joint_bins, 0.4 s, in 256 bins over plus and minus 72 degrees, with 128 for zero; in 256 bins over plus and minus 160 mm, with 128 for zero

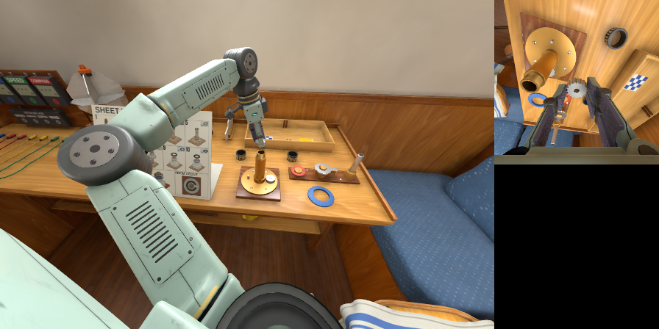R joints -79 111 78 90 58 90 -141, 704 207 1009, 15 -22 -97, 82 57 0, 35. Torso joints 604. Base. Camera 232 36 1340, 67 31 -67, 42 -91 0

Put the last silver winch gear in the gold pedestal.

114 126 124 144 134 122 100 62 128 128 128 128
